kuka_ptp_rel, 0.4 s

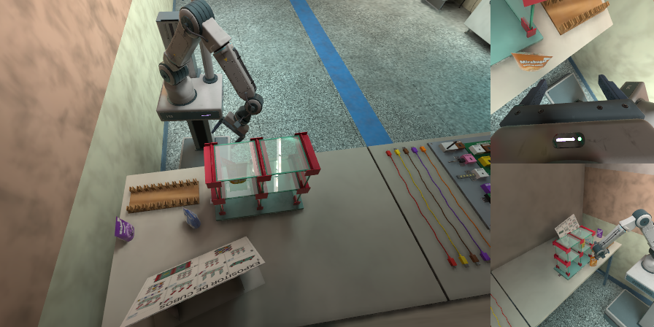R joints -51 33 1 108 -33 69 92, 400 239 1022, 15 -62 -77, -39 -75 53, 102. Torso joints 595. Base. Camera 1039 323 1825, -53 1 -85, 4 100 -1

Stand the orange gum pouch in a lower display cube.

PTP_REL {A1 -4.05, A2 8.10, A3 3.05, A4 -1.34, A5 -9.48, A6 4.56, A7 -14.75}
